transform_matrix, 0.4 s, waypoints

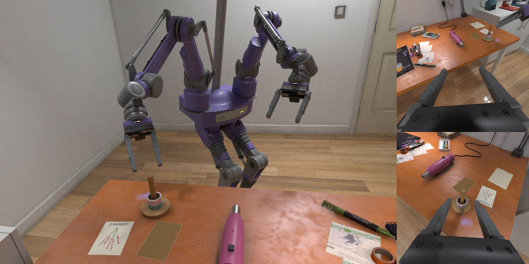R 470 -702 116, 76 -20 -62, -25 -97 0, 57. L 569 -272 169, 30 -81 -51, -94 -35 0, 80. Camera 1058 -891 464, -78 48 -40, 55 83 -7
right matrix: 0.603 -0.253 0.757 0.470 -0.156 -0.967 -0.200 -0.702 0.783 0.003 -0.623 0.116; gripper: 0.057
left matrix: 0.178 -0.936 0.304 0.569 -0.474 -0.353 -0.807 -0.272 0.863 0.000 -0.506 0.169; gripper: 0.080

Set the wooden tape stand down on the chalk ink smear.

right matrix: 0.604 -0.245 0.758 0.441 -0.150 -0.970 -0.193 -0.694 0.783 0.003 -0.623 0.154; gripper: 0.080
left matrix: 0.178 -0.936 0.305 0.569 -0.474 -0.353 -0.807 -0.272 0.862 -0.001 -0.506 0.169
